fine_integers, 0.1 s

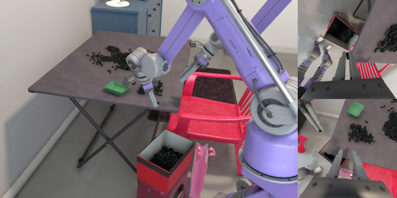R 508 -10 768, 33 49 -81, 81 -58 -2, 30. L 466 174 712, -2 -36 -93, 90 -41 13, 9. Camera -298 734 1328, 70 -48 -53, -55 -83 3
50836,-962,76846,-24322,-12385,-7867,3020,46629,17391,71174,23951,15065,-3045,857

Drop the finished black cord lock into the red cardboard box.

50694,-3834,78209,-24329,-12385,-7862,3020,44251,18455,71319,23422,15675,-2175,0
